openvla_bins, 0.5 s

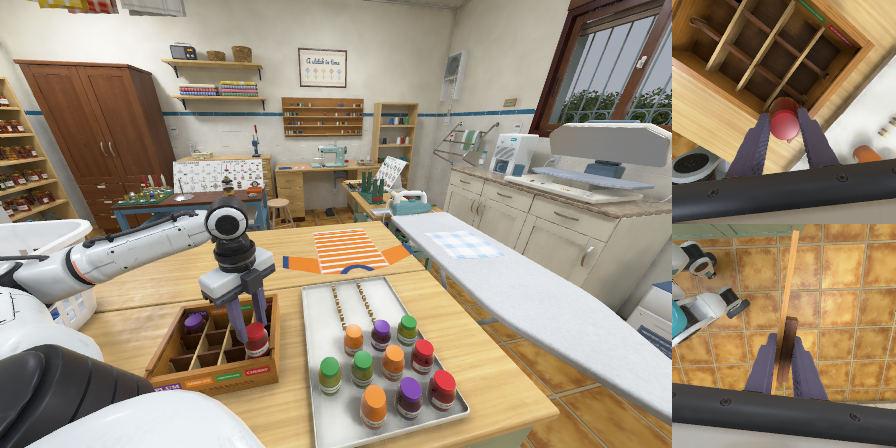R 402 274 -6, 0 91 41, 100 -1 1, 19. L -182 224 486, 0 91 41, 56 -34 76, 38. Base. Head 46 25. Camera 543, 0 -91 -42

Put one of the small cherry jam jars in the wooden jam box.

128 128 128 128 128 128 0 129 165 144 128 128 128 1 128 128 128 128 128
